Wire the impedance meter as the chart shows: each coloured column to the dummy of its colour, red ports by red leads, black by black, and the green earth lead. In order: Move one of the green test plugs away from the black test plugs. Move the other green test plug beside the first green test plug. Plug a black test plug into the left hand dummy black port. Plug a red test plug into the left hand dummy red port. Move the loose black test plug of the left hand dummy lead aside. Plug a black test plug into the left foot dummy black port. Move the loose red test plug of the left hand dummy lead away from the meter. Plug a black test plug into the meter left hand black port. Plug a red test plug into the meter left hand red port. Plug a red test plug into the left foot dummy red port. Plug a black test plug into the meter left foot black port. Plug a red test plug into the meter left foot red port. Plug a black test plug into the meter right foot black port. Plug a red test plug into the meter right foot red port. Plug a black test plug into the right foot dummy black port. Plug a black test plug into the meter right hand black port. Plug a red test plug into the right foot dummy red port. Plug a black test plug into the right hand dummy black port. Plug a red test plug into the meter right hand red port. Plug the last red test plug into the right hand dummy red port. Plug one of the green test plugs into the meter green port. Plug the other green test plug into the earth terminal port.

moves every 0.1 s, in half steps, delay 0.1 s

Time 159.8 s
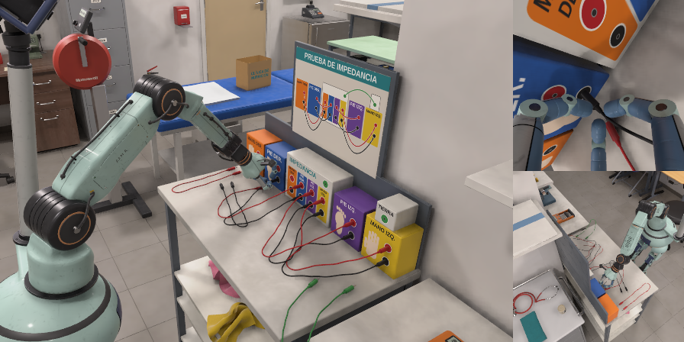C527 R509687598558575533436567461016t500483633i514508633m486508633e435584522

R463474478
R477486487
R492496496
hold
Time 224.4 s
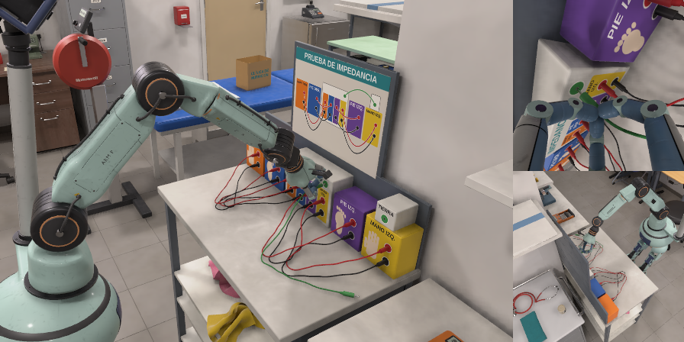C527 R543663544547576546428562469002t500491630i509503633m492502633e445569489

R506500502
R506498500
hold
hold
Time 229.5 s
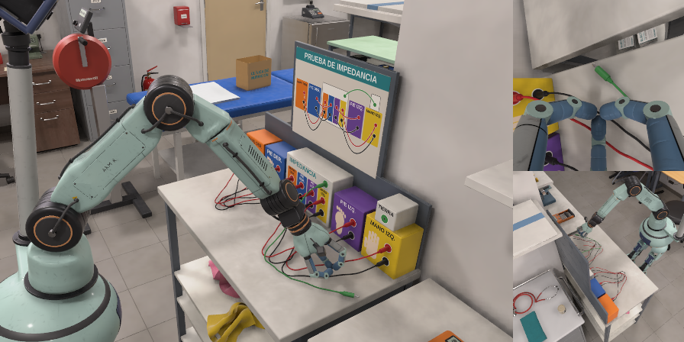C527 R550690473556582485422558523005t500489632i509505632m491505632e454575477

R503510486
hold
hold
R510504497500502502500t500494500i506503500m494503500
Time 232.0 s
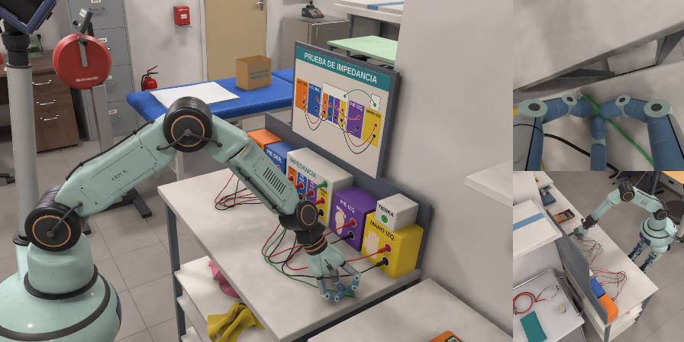C527 R556699469550585484419552527009t500484632i511505633m491505633e462585475

R502504500
R502498500
R502490500t500501500
R500472498
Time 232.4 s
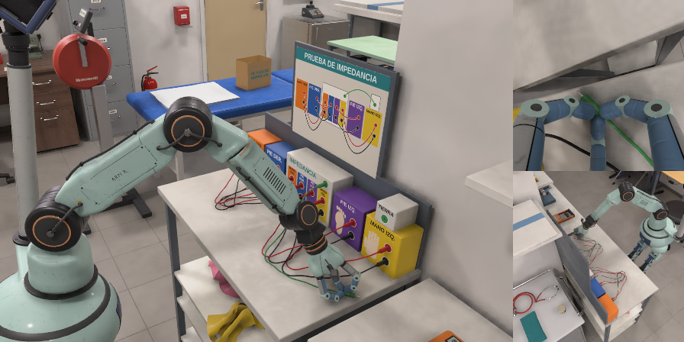C527 R556698469550585484419552527006t500487631i510504632m491504632e462584475

R500460498i495498497m505499497
R500472500t500501499
R500490500
hold
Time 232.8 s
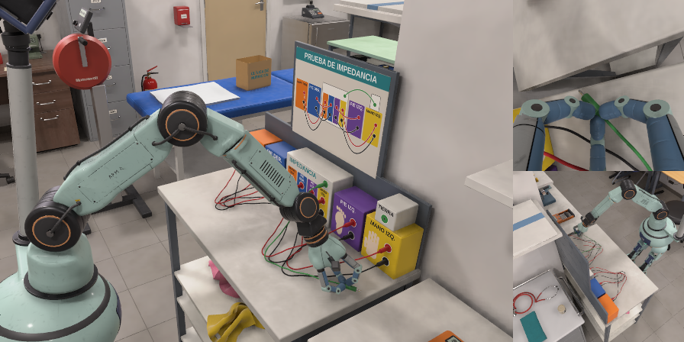C527 R556693468550585484419552527006t500487630i510504631m491504632e460581475

R500500500t500501500
R500496502500498498500i494498497m505498497
R508474508497488490500
R513450515497476480500t500501500
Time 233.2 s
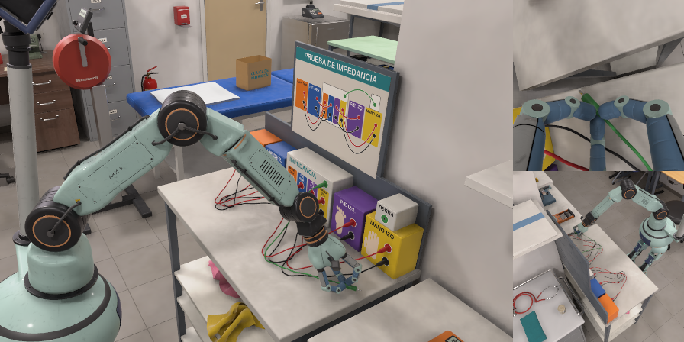C527 R557690469553583485420555523005t500488630i509504632m491504632e459580475

R513438523501466476500m506498497
R513436527505460476500
R517434529505458476500t500501500
R518428531501456476500
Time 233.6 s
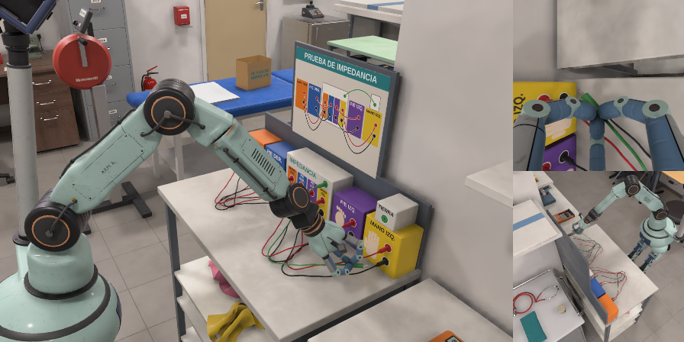C527 R561676475569572504428569503005t500488630i509504632m491503632e452573473

R518434531501458480500t500502500
R515448529503460486500m506498496
R513462525502464496500
R511468521502468504500i494498496
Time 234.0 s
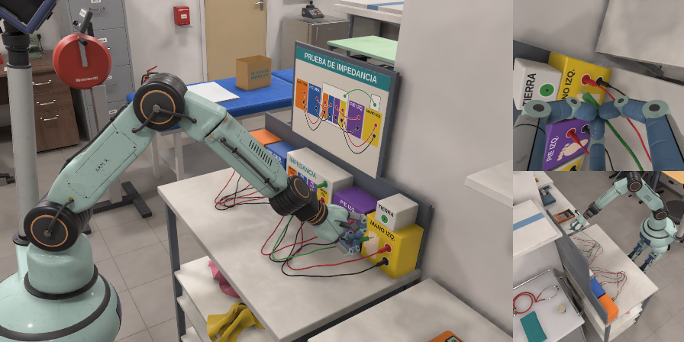C527 R565664482572565526437576484004t500489630i509504632m491503632e450570470

R509476518498472508500t500501500i494498497m506498497
R509480516493474512500t500500501i495499498m505499498
R511486515489478513500m505499497
R513490513487482513500
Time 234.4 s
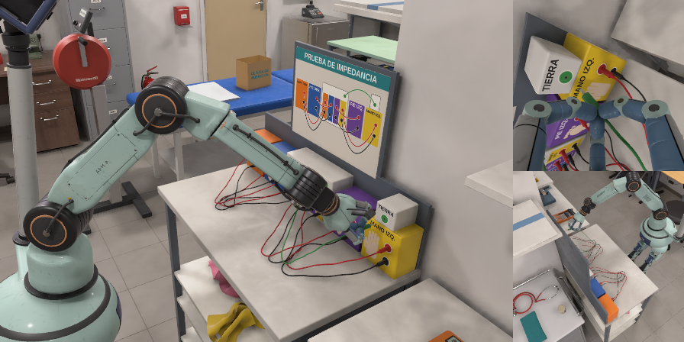C527 R567659486561571535436570468004t500489631i509504633m491503633e452572468

R519496513488488509500t500501500i495498497
R525504515492494506500m506498497
R521506511496498502500
R510502504
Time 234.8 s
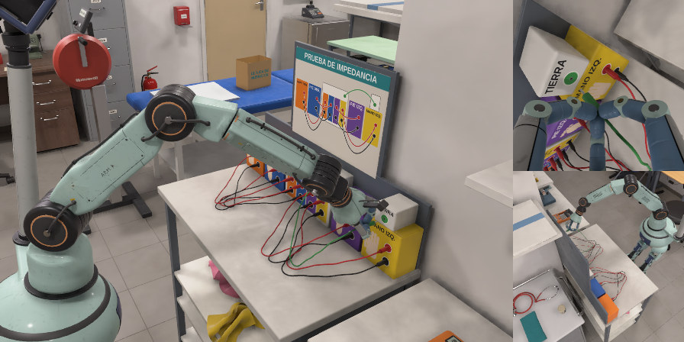C527 R571660489555576534435565460004t500489631i509504633m491503633e456577469

Ri494498497
hold
hold
R506500502i494498496
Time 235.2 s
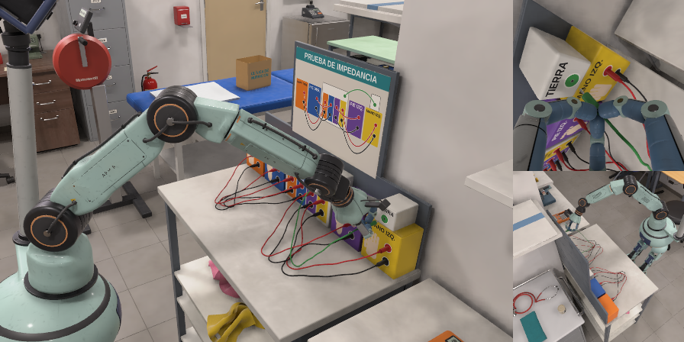C527 R571659489555576534435565460004t500489631i509504634m491503634e456577469

R512498503502498500500
R514496505506496500500t500501500
R516494505506496500500
R514498505
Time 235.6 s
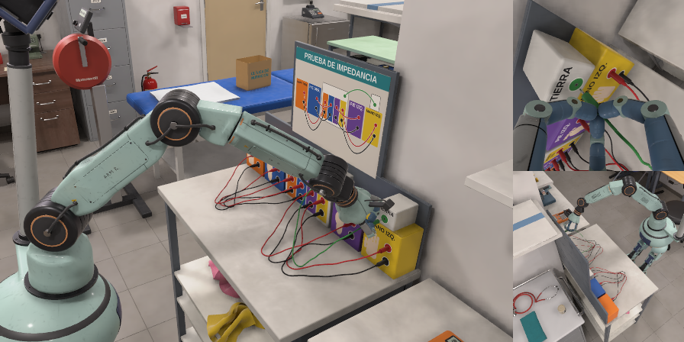C527 R574659490554575537436566461004t500489631i509504634m491503634e459579469

R510506508
R508506508502500498500
R508500506
R504498502500500500500
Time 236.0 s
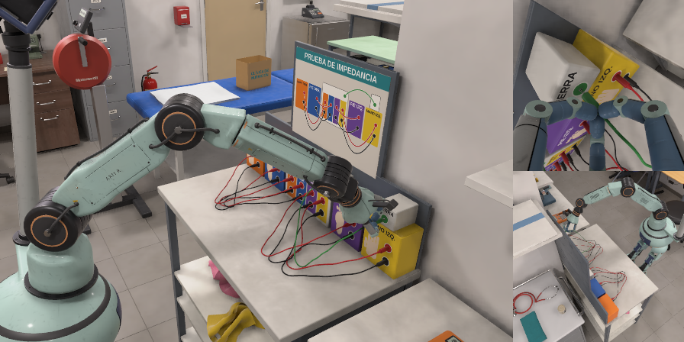C527 R576659492555575538436567461004t500490631i509504634m491503634e460581469

hold
Rt500502499i493498495m507498495
hold
R502500500i492497495m508497495
R506500502
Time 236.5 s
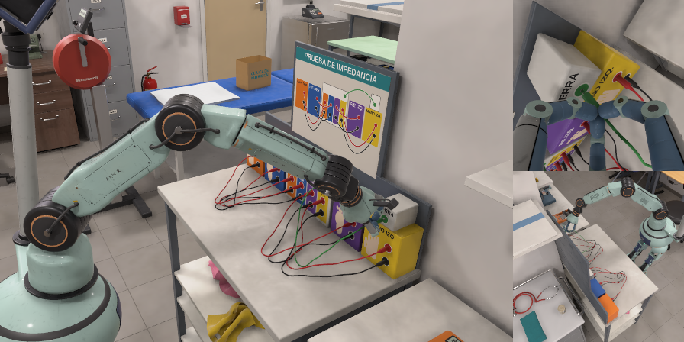C527 R576659492554575538436566461003t500490631i509504634m491504634e460581469

R510500506
R514502509t500501500
R517502511i492497495
R517500511
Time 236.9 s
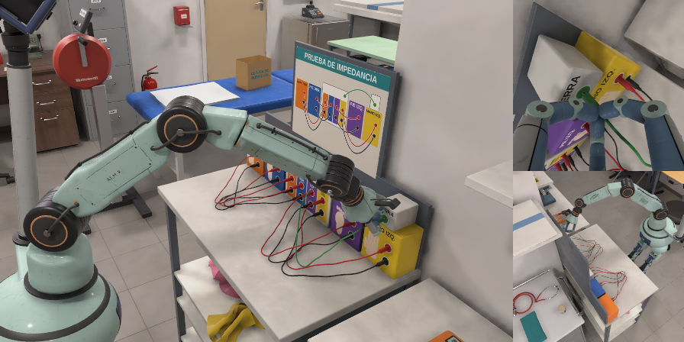C527 R577659493554575538436566461002t500492630i509504633m491504634e462583469

R517500511
hold
R506502504m509495494
R502502502
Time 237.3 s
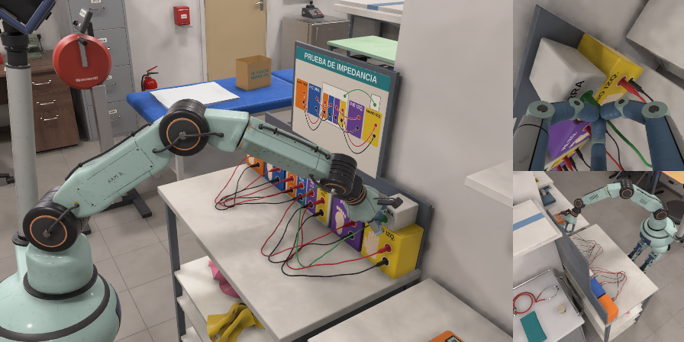C527 R579659493554575538436566461003t500492630i508506634m491505634e462584469

R498502500
R496500500
hold
Rt500501500
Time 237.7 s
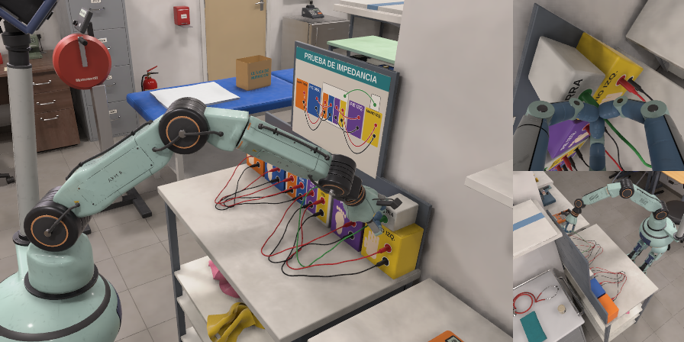C527 R578659493554575538436566461002t500492630i509503633m491503634e462583469

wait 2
Rt500499500i493498495m507498495
Rt500496501i498501497m502501497
Rt500493502i503504499m496504499
Rt500493502i505505499m495505499
Rt500494502i505504500m494505500
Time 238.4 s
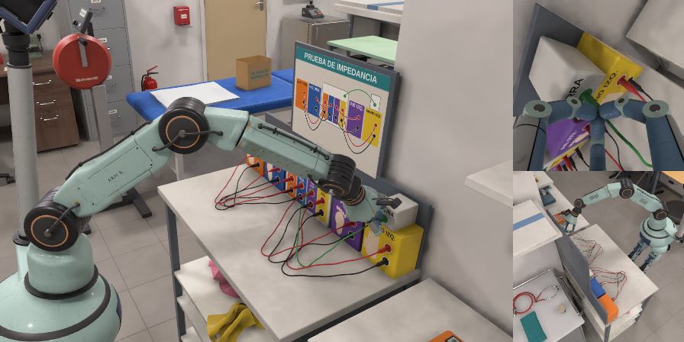C527 R578659493554575538436566461009t500486632i511506632m489506632e461583469

Rt500498500m497503500
Rt500499500m499501500
hold
R490494494
R479484485
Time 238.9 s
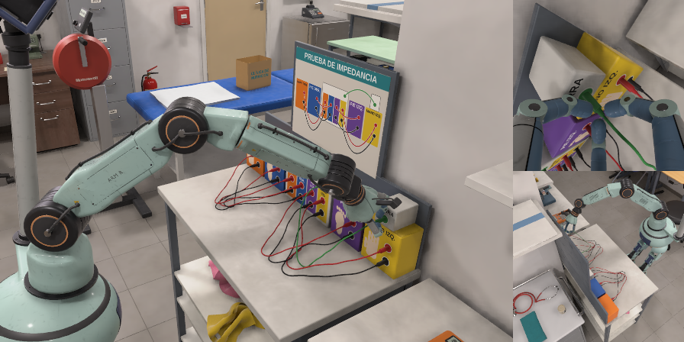C527 R578659493554575538436566461017t500484632i514508633m486508633e461582469

R469474478
R463472476
R471480483
hold
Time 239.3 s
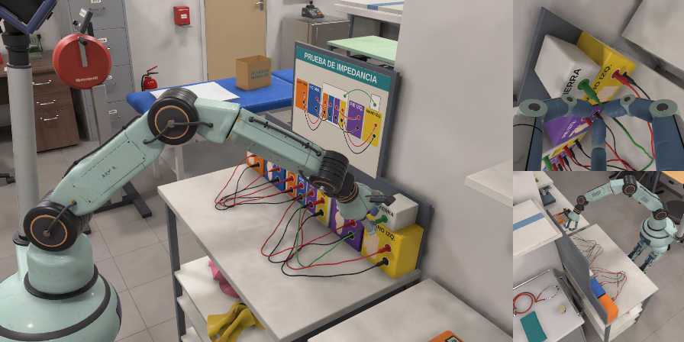C527 R571654488555575538436567461017t500484632i514508633m486508633e455575468

hold
R502502500
Rt500499500i501500500m499500500
R486486491t500491500i508504500m492504500
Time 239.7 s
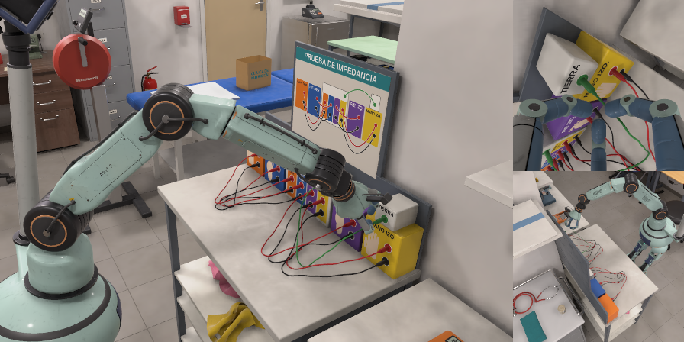C527 R570653488554575538436566461017t500484632i514508633m486508633e455575468

R467464478500504500500
R448450467500506500500m493504500
R432448461498508502500i503502500
R424454456498510504500
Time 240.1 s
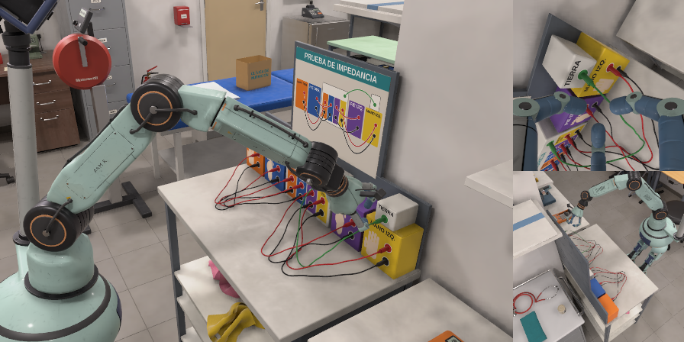C527 R562646483556575536435567463033t500475632i521512633m479512632e444565467

R420464454500510506500
R420476456500510506500
R426488458498510506500
R449496471498506506500
